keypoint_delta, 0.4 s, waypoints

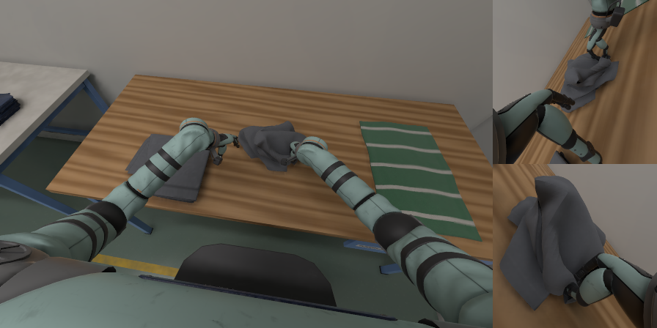R 179 656 452, 0 100 0, -2 0 100, 1, tips 12 36 101, 13 49 104, 4 50 104. L -68 576 420, 0 100 0, -63 0 -78, 81, tips 13 10 103, 18 -89 104, 3 -90 105. Base. Head 8 55. Camera 1475, 0 84 55, 100 0 0

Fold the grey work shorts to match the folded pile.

R504481497500499505500499496t505521489i503482492m500491496 L500500500 B500500500
